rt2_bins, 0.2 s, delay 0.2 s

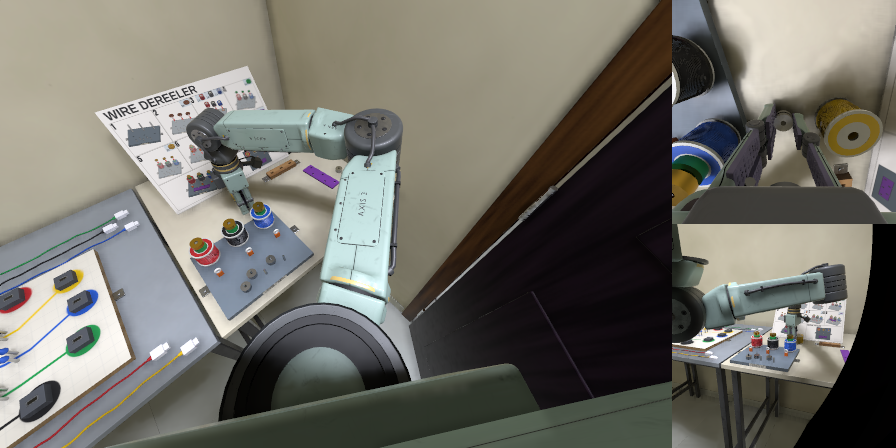R 731 181 808, 0 0 -100, 92 40 0, 21. Base. Head -10 54. Camera 229 -12 1337, 58 -10 -81, -17 -99 0

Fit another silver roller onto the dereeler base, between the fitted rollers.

0 109 123 161 129 129 132 227 128 128 128 128 128
